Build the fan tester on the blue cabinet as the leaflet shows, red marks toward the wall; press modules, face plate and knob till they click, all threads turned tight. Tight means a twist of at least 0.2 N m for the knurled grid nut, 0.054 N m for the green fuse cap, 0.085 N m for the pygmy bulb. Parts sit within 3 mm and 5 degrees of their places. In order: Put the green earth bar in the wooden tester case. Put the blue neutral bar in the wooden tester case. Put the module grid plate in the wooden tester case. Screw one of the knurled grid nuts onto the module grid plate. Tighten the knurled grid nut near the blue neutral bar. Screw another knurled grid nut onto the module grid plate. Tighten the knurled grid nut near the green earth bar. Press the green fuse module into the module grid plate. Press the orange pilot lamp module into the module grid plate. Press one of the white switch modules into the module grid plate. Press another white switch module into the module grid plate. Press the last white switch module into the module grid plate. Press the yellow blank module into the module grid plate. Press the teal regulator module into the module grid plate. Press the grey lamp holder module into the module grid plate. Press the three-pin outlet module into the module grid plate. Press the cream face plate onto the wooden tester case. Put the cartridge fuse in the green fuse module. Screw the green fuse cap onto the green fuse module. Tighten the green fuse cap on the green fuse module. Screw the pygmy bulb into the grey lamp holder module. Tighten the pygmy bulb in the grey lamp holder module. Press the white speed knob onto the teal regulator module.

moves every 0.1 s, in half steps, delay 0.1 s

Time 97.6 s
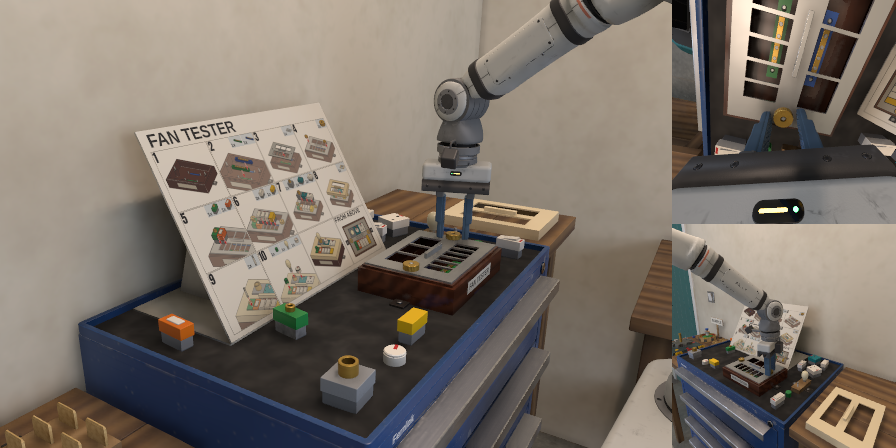C518 R551581494501600500400501506032e606475435

R500500500500484500500
R500500500500538500500
R498500499500582500500
R498500499502604501500
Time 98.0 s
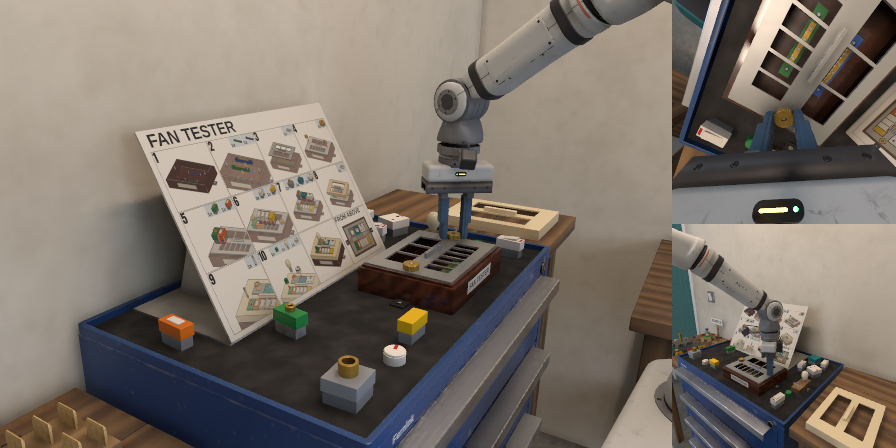C518 R551581494501600500400501506024e605475435

R498500499502616501500
R497500500499618502490
R497500500499618502500
R497500500500618500500
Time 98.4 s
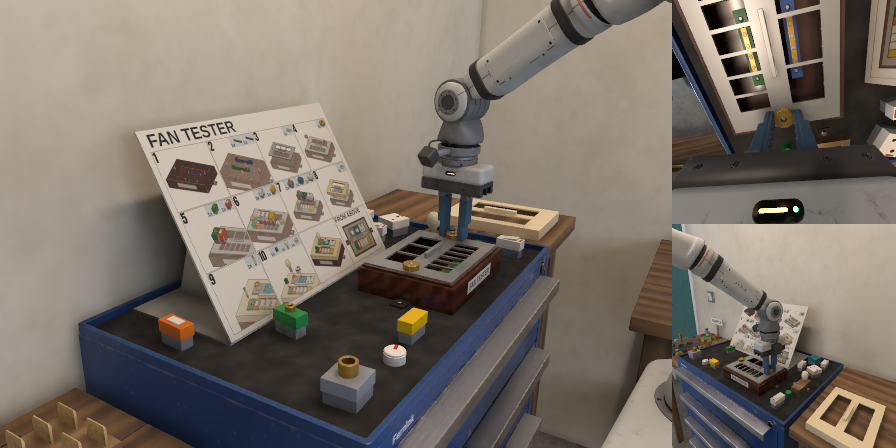C518 R551581494500600500436500577023e606475435

R499500502500618500500
R499500502500616500500
R499500502502616501500
R499500502502618501500
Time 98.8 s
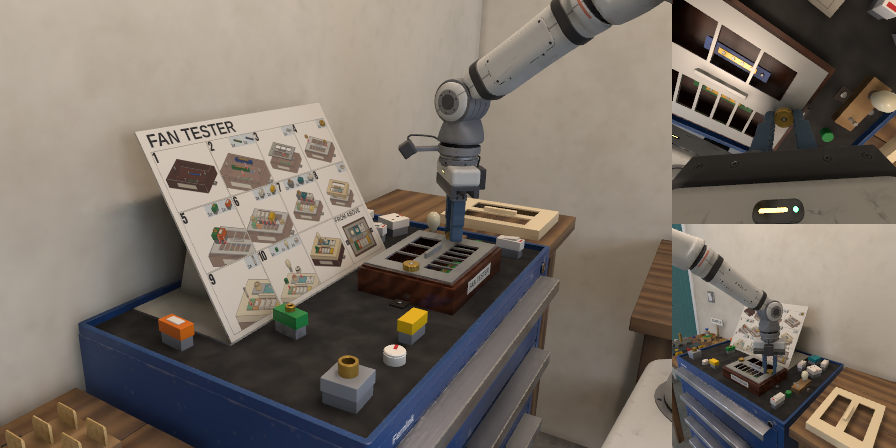C518 R551581494501600500514500599023e606475435

R499500502502618501500
R499500502500618500500
R499500502500618500500
R499500502500618500500
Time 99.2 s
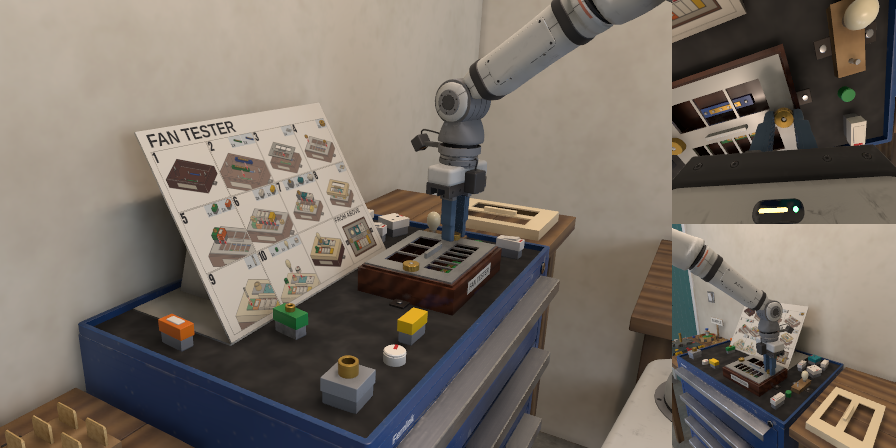C518 R551581493501600500583500555023e606475434

R499500502502618501500
R500500503502618501500
R500500503500616500500
R500500503500616500500
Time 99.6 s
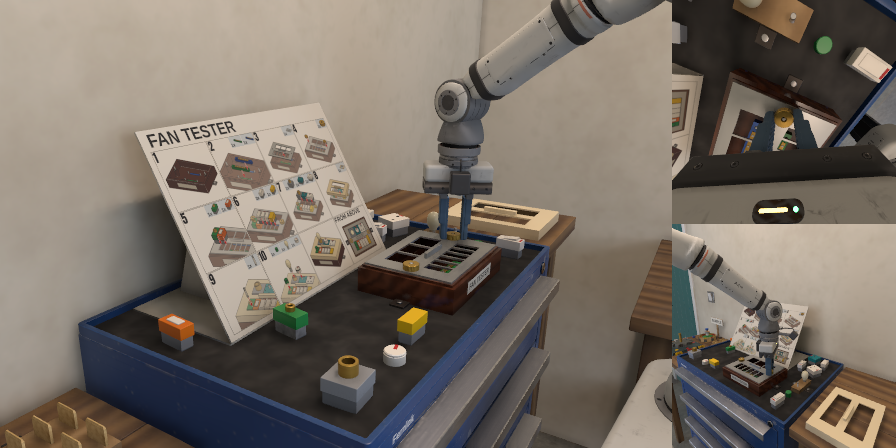C518 R551581493501600500597499474023e606475435

R500500503500616500500
R500500503500616500500
R500500503500616500500
R502500501500616500500
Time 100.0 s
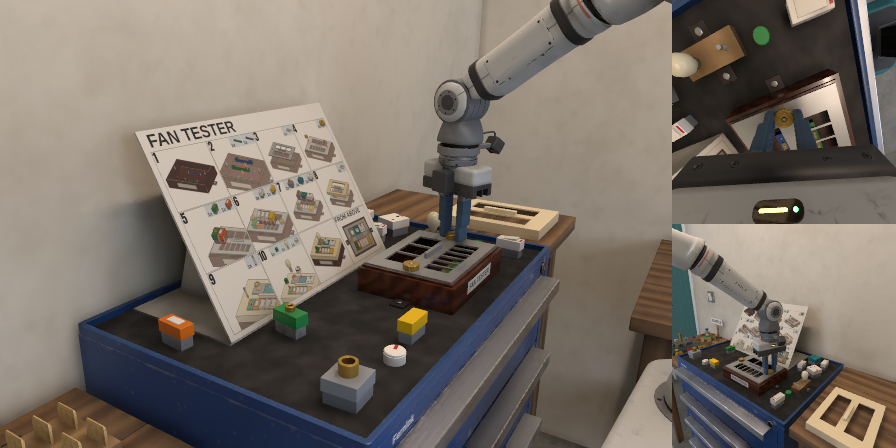C518 R551581493501600500546500411023e606475435

R502500501500616500500
R502500501500614500500
R500500500500596500500
R500500500500572500500
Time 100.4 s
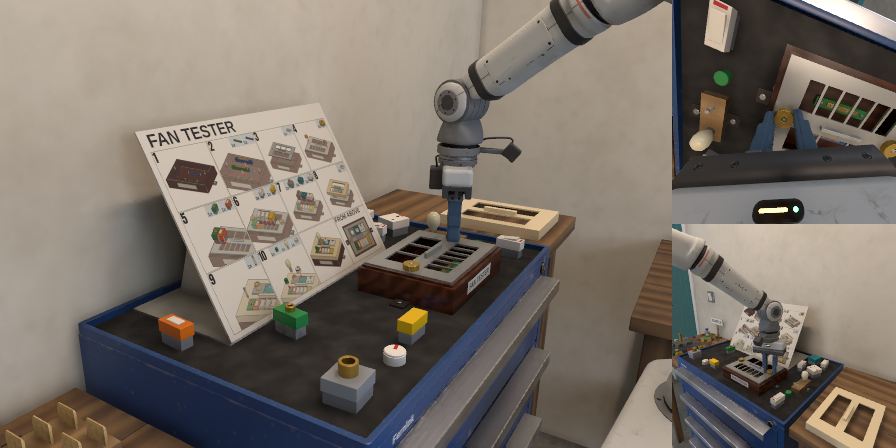C518 R551581494501600500460500409023e606475435

R500500500500540500500
hold
hold
hold
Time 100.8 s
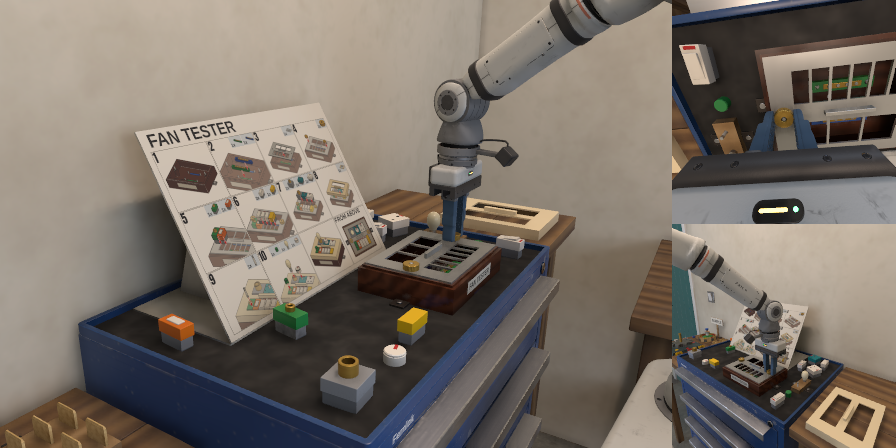C518 R551581494501600500444500417023e606475435

R500500500500474500510
R500500500500446500508
R500500500500416500500
R500500500500396500500
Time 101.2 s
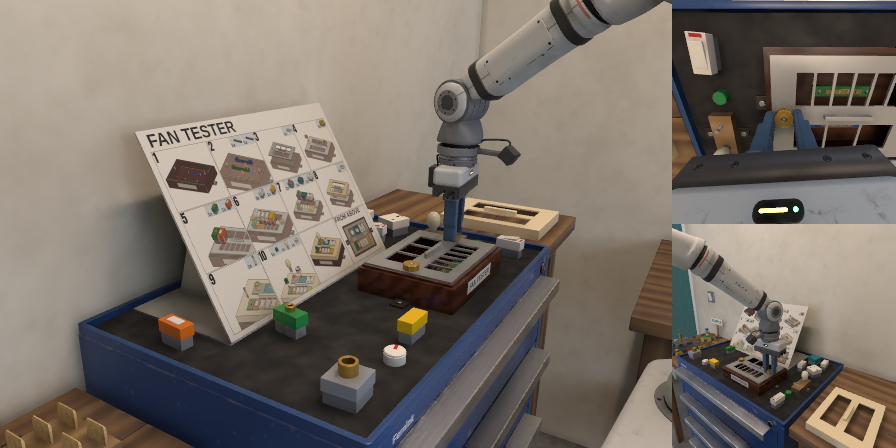C518 R551581494501600500467500406029e606475435

R500500500500386500500
R500500500500384500500
R502500501500384500500
R502500501500384500500
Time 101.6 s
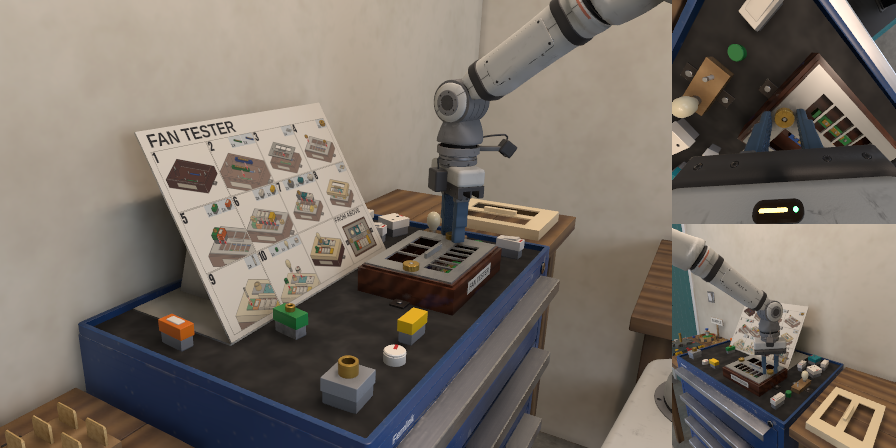C518 R551581494501600500546500411031e606475435

R500498500500384500500
R500498500500384500500
R500500500500384500500
R500500500500384500500
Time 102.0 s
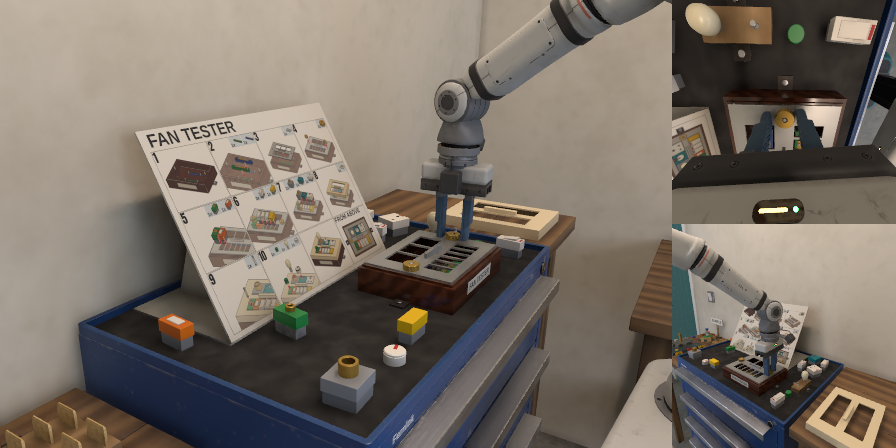C518 R551581494500600500597500476031e606475435

R500500500500384500500
R500500500500386500500
R500500500500386500500
R500500500500384500500
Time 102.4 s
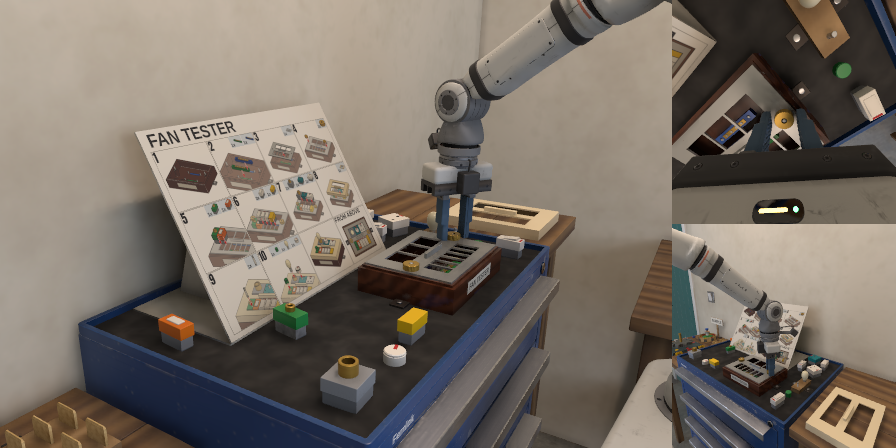C518 R551581494500600500583500555031e606475435

R500500500500384500500
R500500500501384498500
R500498500501384498500
R500498500500384500500
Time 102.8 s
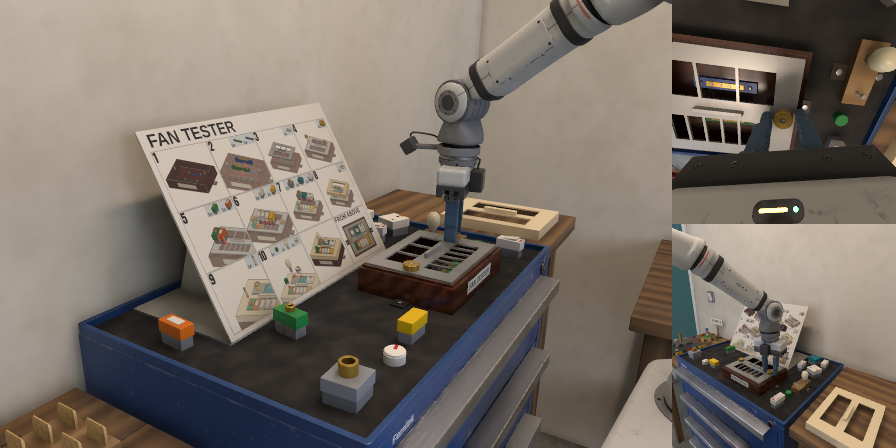C518 R551581494501600500514500599031e605475435

R500500500500384500500
R500500500500384500500
R498500499500384500500
R500500500500384500500
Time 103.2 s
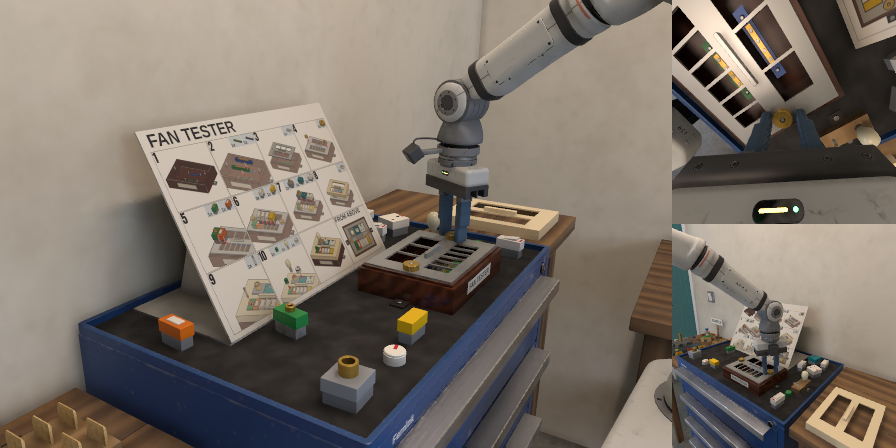C518 R551581494501600500436501577031e605476435

R501500498500384500500
R501500498500388500500
R500498500500406500500
R500498500500432500485
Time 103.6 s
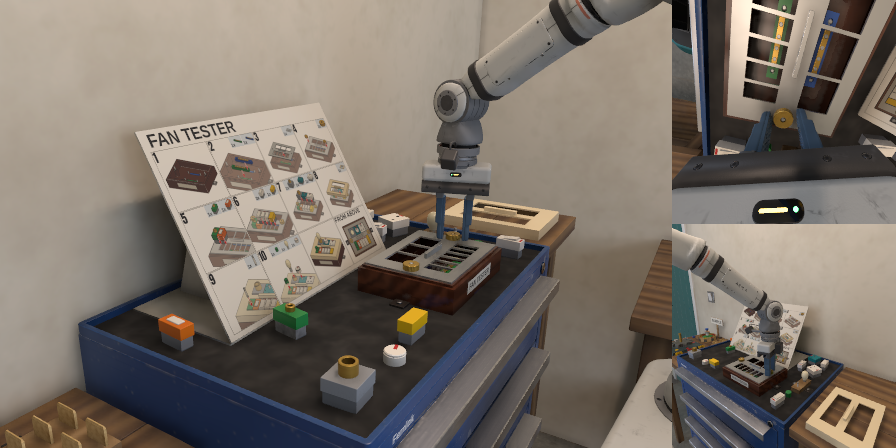C518 R551581494501600500400501499031e605476435

R500500500500486500500
R500500500500538500500
R500500500500580500500
R498500499502604501500
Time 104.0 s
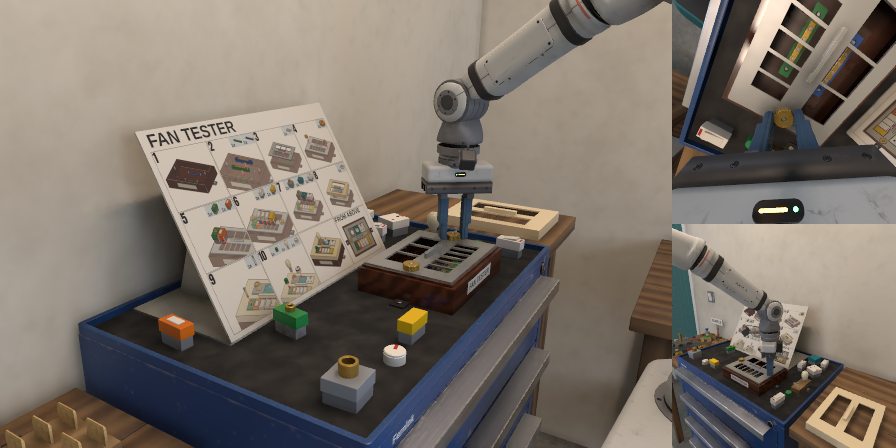C518 R551581494501600500400501506024e605476435

R497500500502616501500
R497500500500618500500
R497500500499618502490
R497500500499616502500
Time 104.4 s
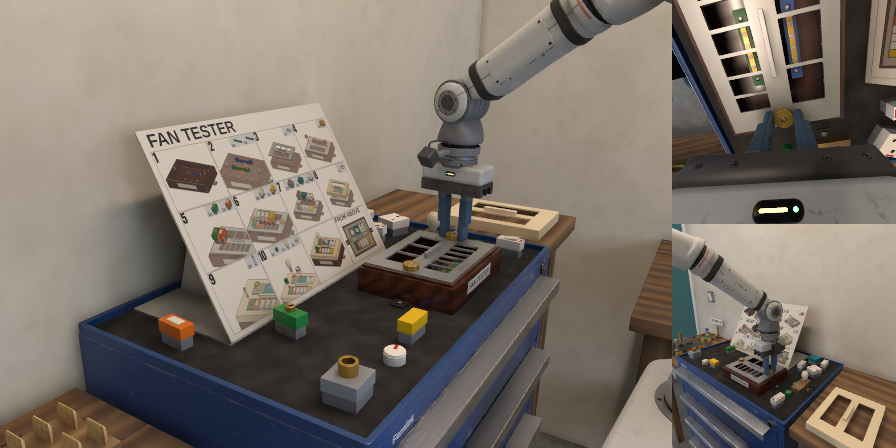C518 R551581494501600500436501577024e606475435

R497500500500616500500
R497500500500618500500
R497500500502618501500
R499500502502618501500
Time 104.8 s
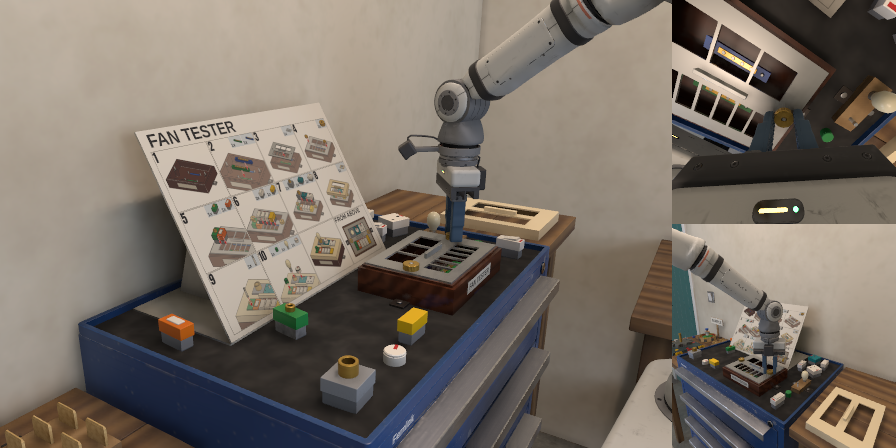C518 R551581494501600500515500599024e606475435

R497500503502618501500
R497500503502616501500
R497500503502616501500
R497500503502618501500
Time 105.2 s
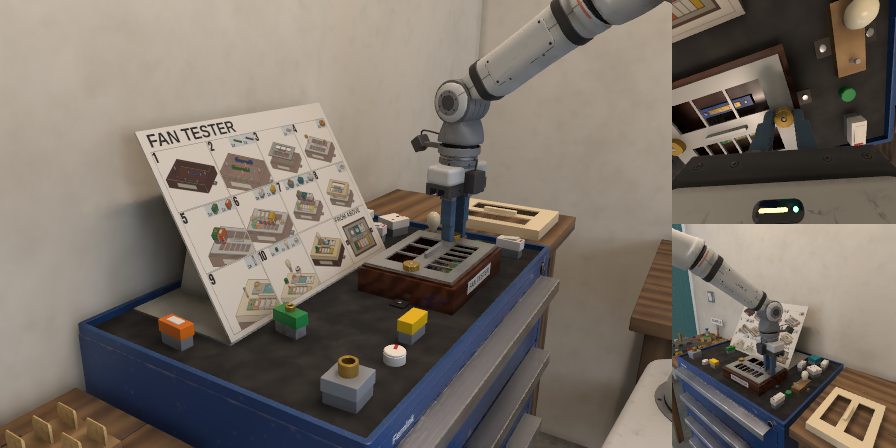C518 R551581493501600500583500555024e606475435

R499500502502618501500
R499500502502618501500
R500500503502616501500
R500500503500616500500
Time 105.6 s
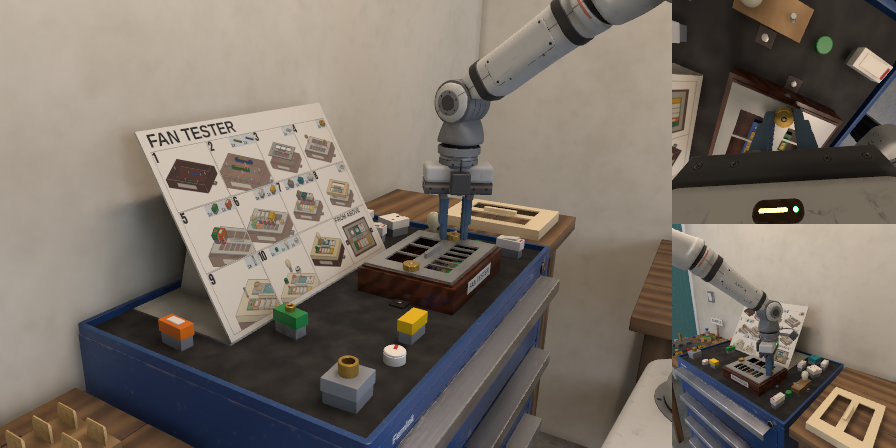C518 R551581493501600500597500474024e606475435

R500500503500616500500
R500500503500616500500
R500500503500616500500
R500500503500616500500
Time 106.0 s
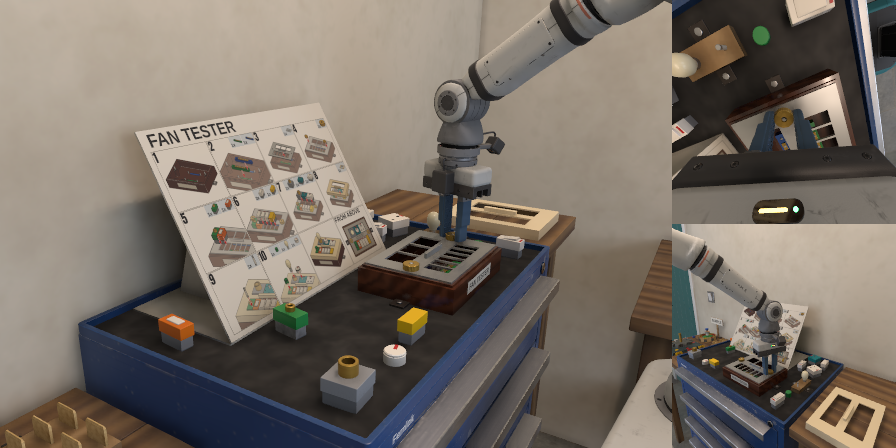C518 R551581493501600500546500411024e605475435

R500500500500616500500
R500500500500612500500
R500502500500596500500
R500502500500572500500
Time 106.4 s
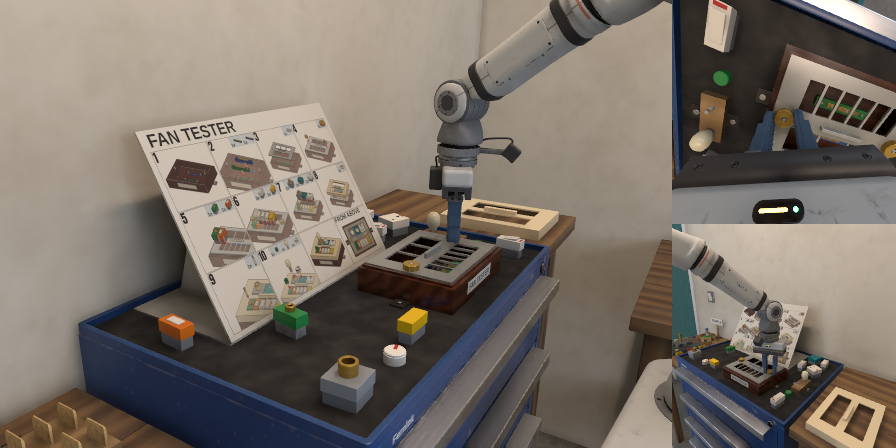C518 R551581494501600500467500406024e605475435

R500502500500540500500
hold
R500500500500502500500
hold
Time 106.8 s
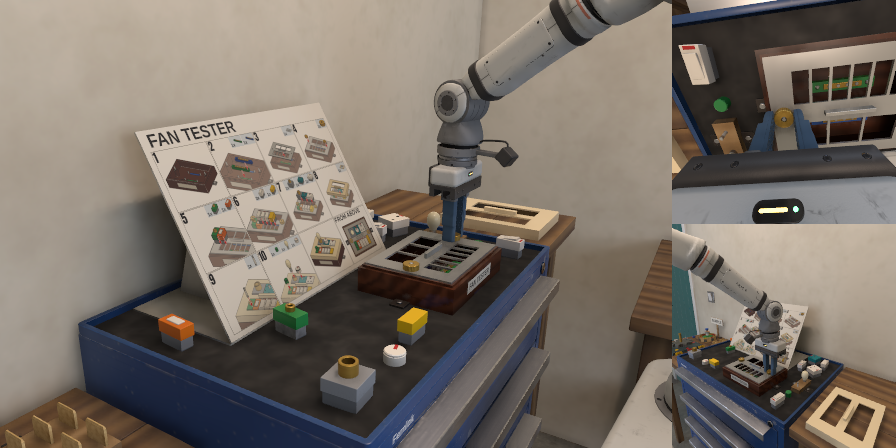C518 R551581494501600500444500417024e605475435

R500500500500496500510
R500500500500474500507
R500500500500448500500
R500500500500418500500
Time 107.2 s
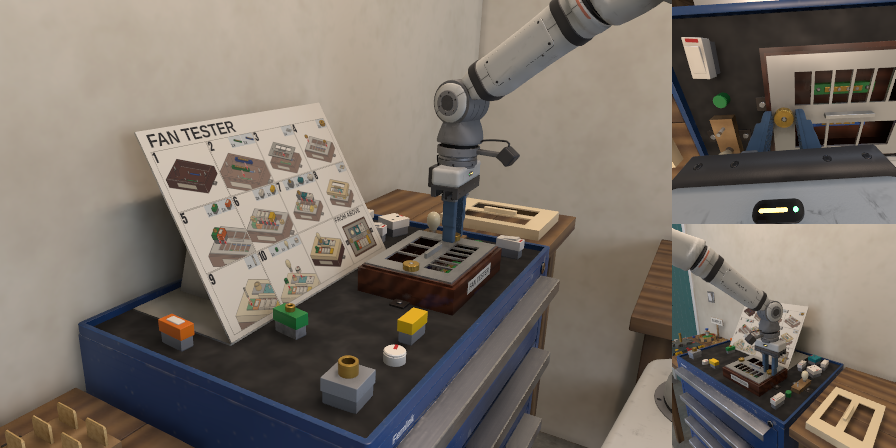C518 R551581494501600500460500408031e605476435

R500500500500396500500
R500500500500386500500
R500500500500384500500
R500500500500384500500
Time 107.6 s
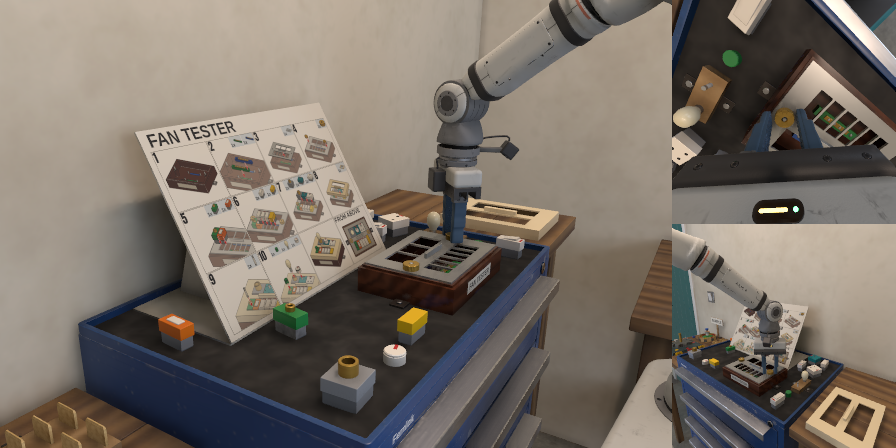C518 R551581494501600500537500407031e605476435

R500500500500384500500
R502498501500384500500
R502498501500384500500
R500500500500384500500
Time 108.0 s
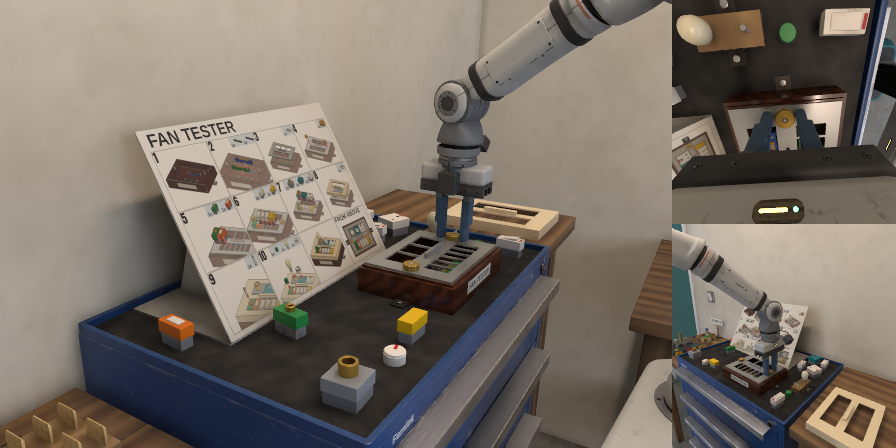C518 R551581494500600500594500465031e606475435

R500500500500384500500
R500500500500384500500
R500500500500384500500
R500500500500384500500
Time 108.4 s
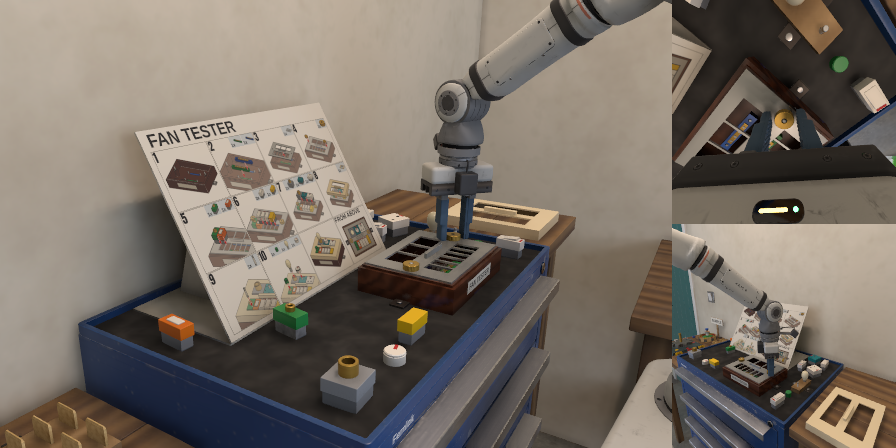C518 R551581494500600500588500547031e606475435

R500500500501384498500
R500500500501384498500
R498500499500384500500
R500500500500384500500
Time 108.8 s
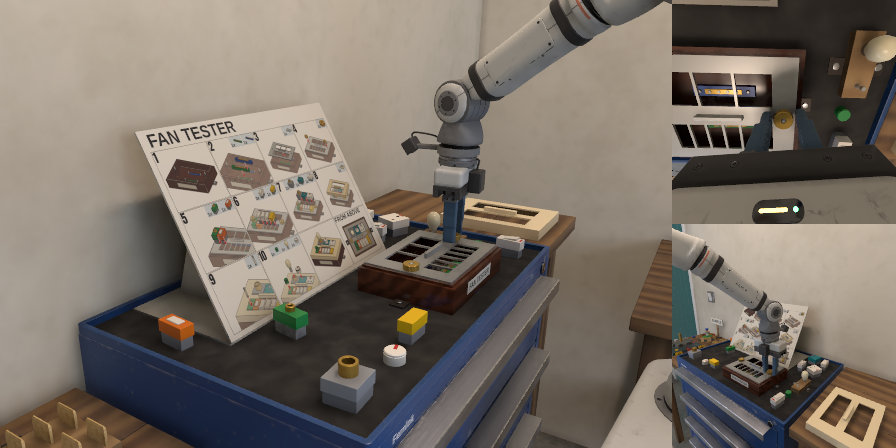C518 R550581494500600500524500597031e605476435

R500498500500384500500
R501498498500384500500
R500500500500386500500
R500500500500386500500
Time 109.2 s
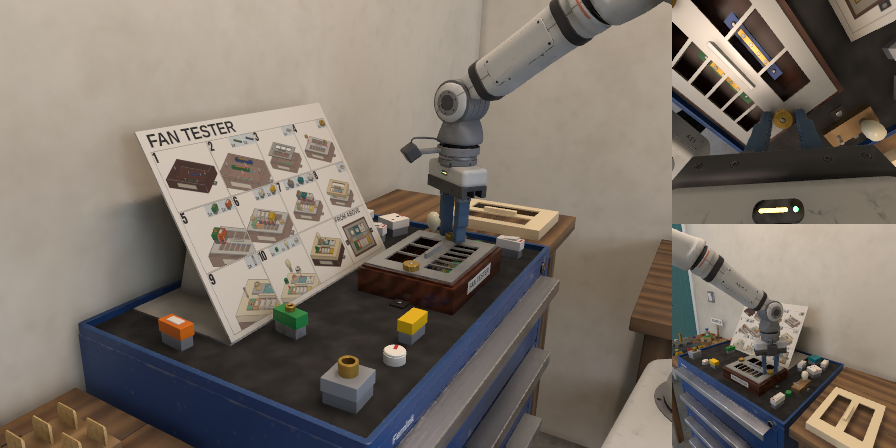C518 R551581494500600500444500583031e605476435

R500500500500384500500
R501500498500384500500
R500500500500388500500
R500500500500404500500
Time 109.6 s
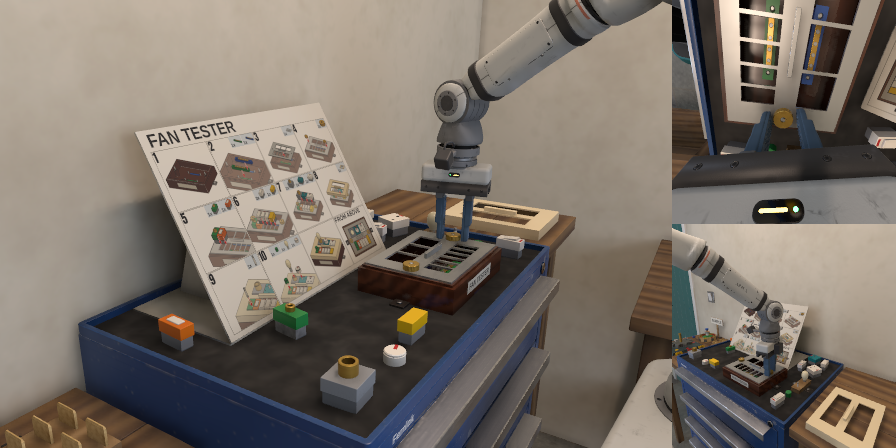C518 R551581494501600499401501515031e605476435

R500500500502432501485
R500498500502486501500
R500498500500538500500
R500500500500580500500
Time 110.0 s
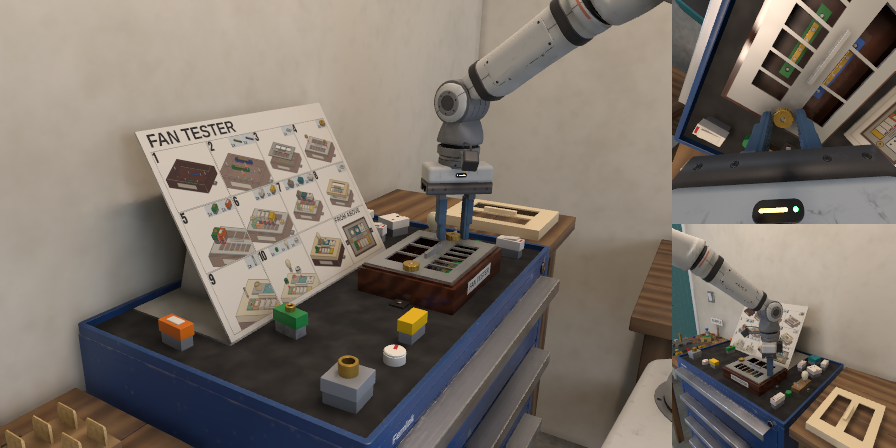C518 R551581494501600500400501499024e605475435

R498500499500606500500
R498500499500616500500
R497500500499618502500
R497502500499618502490
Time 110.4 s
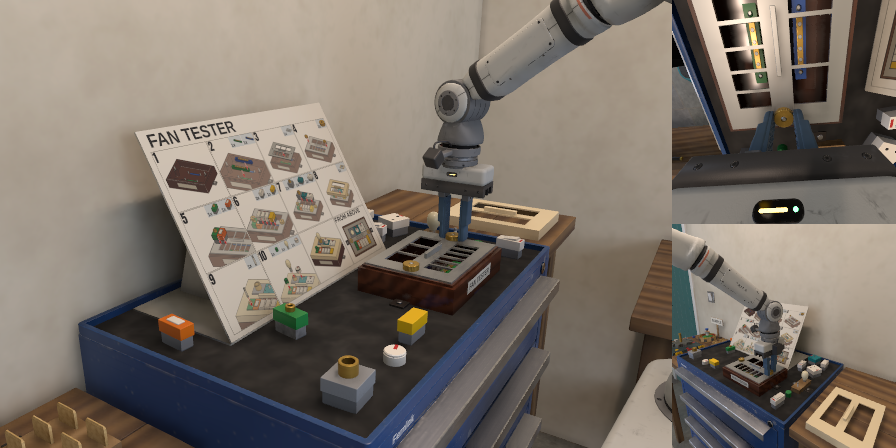C518 R551581494501600500429501570024e606475435

R497502500500620500500
R497502500500620500500
R497502500500618500500
R496502502502618501500
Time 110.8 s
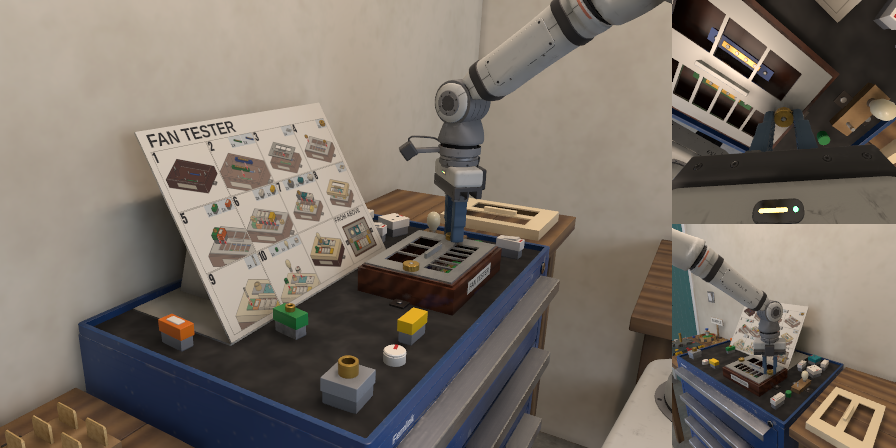C518 R551581494501600500506500600024e606475435

R496502502502618501500
R496502502500618503500
R497502503500618503500
R499502502500618500500
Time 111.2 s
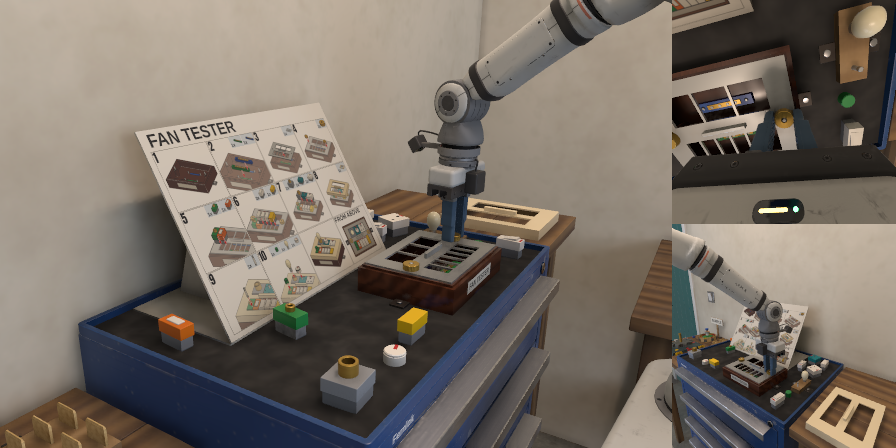C518 R551581494500600500579500562023e606475435

R500502500500618500500
R500502500500618500500
R500502500500618500500
R500502500499618502500
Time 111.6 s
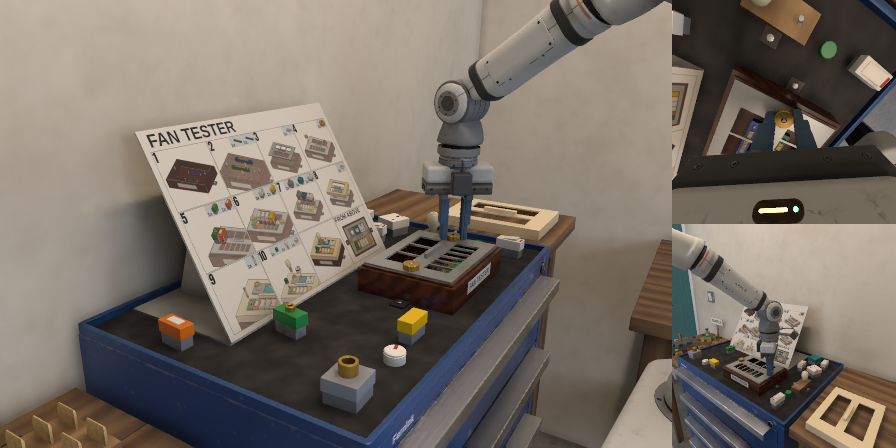C518 R551581494501600500598499481023e605475435

R498502499500614500500
R497502500502602501500
R497502500502590501500
R497502500499578502500
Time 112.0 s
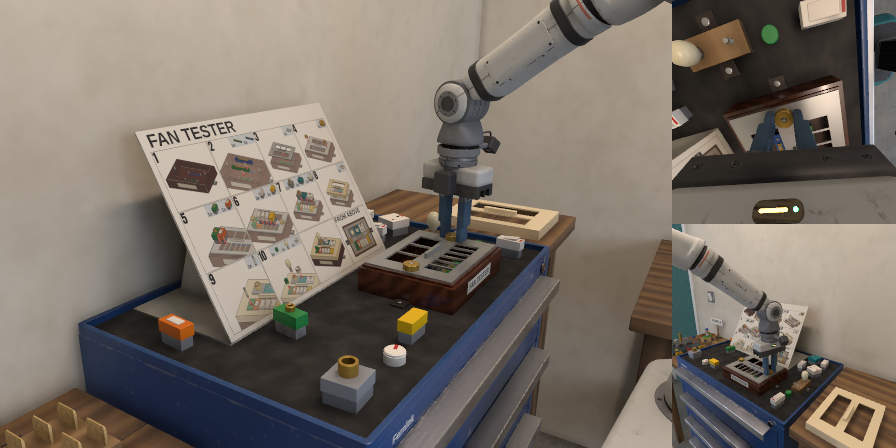C518 R551581494501600501560500420023e605475435

R499502502499570502500
R499502502500562500500
R499502502500552500500
R499500502500532500500
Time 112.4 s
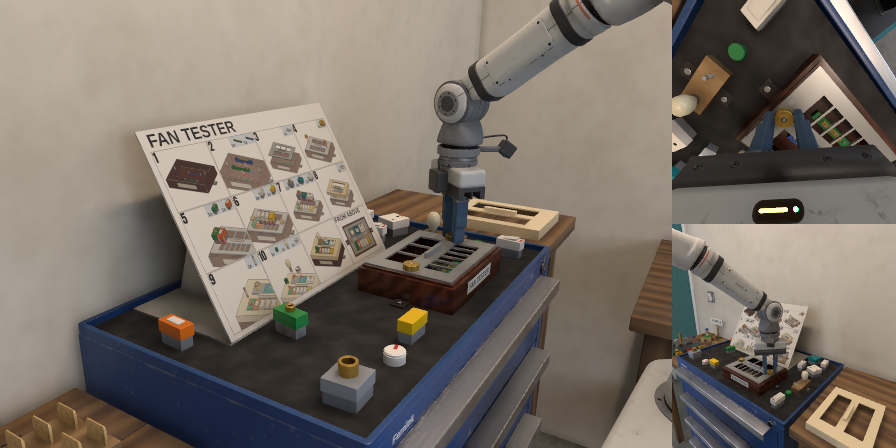C518 R551582493501600500521500402024e605476435

hold
hold
R499500502502520501500
R499500502502538501500
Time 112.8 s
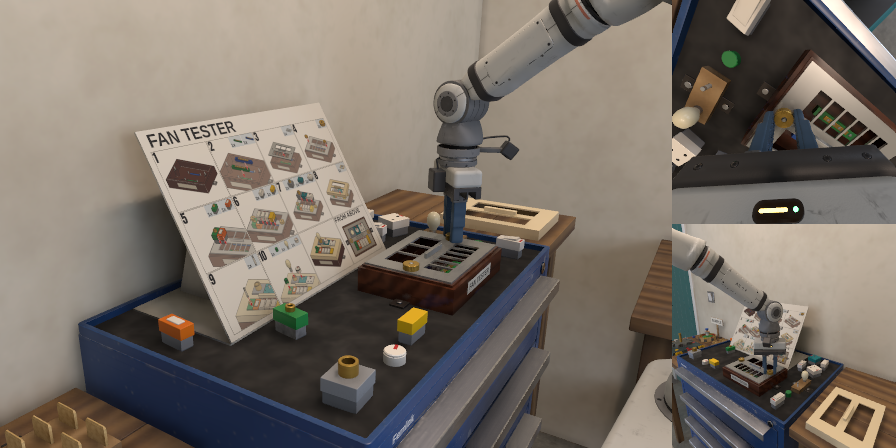C518 R551582494501600500512500401024e605476435

R500500500500544500500
R500500500500540500500
R500500500500524500500
hold
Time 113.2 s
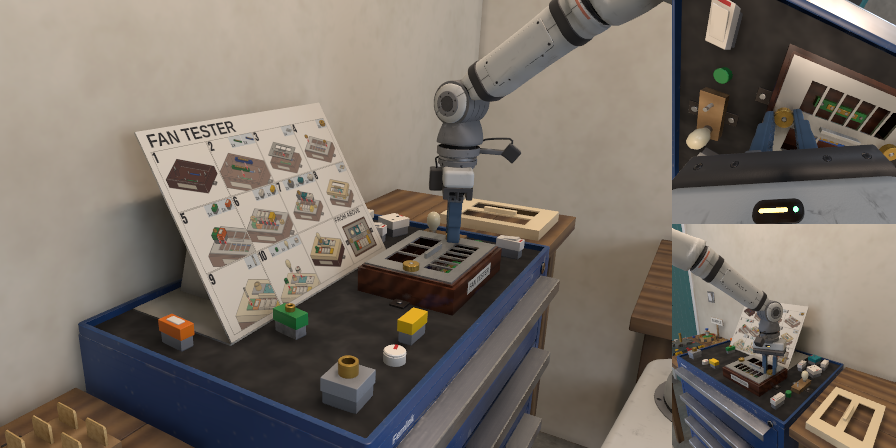C518 R551582494500600500485500401023e605476435

hold
R500500500500520500500
R500500500500538500500
R500500500500544500500
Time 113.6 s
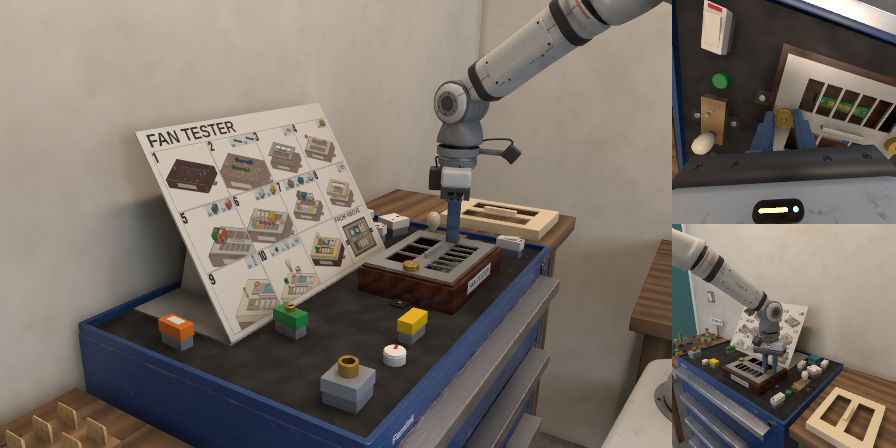C518 R551582494500600500473500404023e605476435

R500500500500542500500
R500500500500528500500
hold
hold
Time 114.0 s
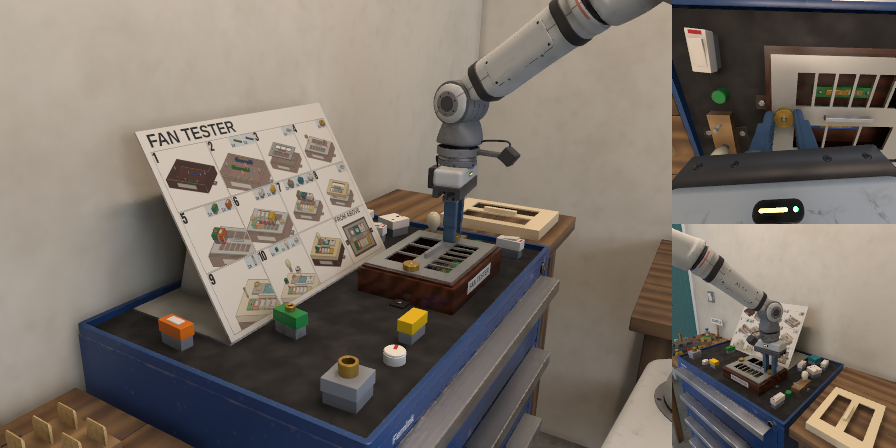C518 R550582494501600500456500410024e605476435

R501500498500502500510
R501500498500502500508
hold
R500500500
hold
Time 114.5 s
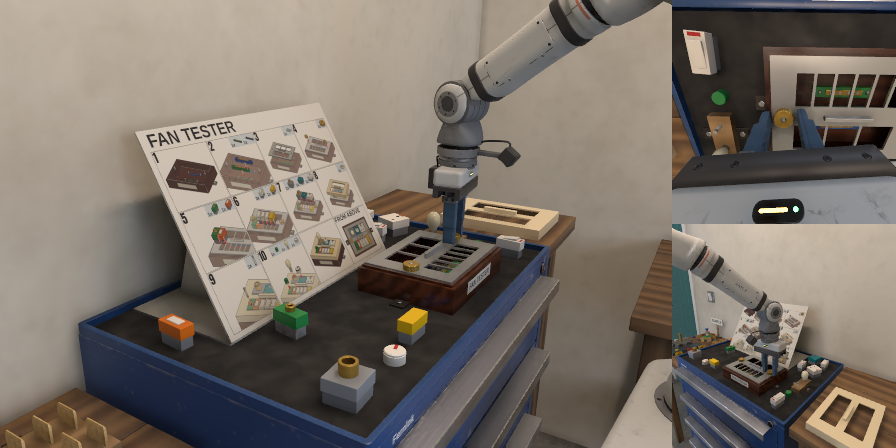C518 R551582494501600500455500411032e605476435

hold
R500486500
R495470496500498500525
R482458482500490500500
R462456462500478500500
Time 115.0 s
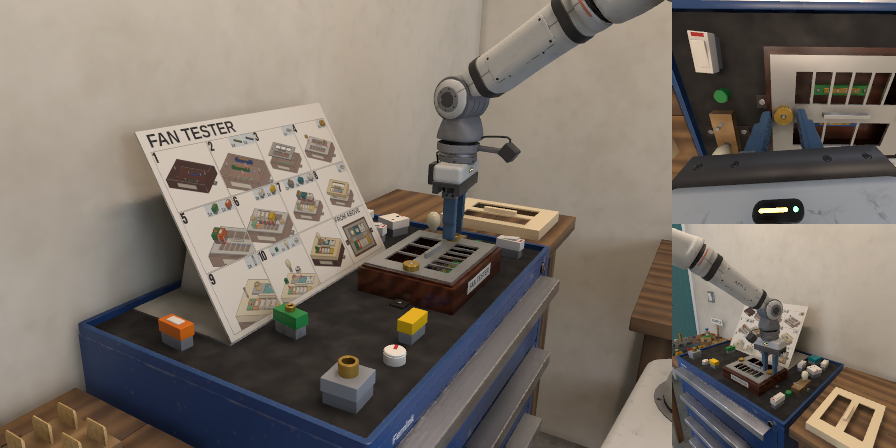C518 R550578493501600500456500410032e607475433

R437470438500464500500
R418488417500452500500
R406500407500446500500
R403502404500444500500
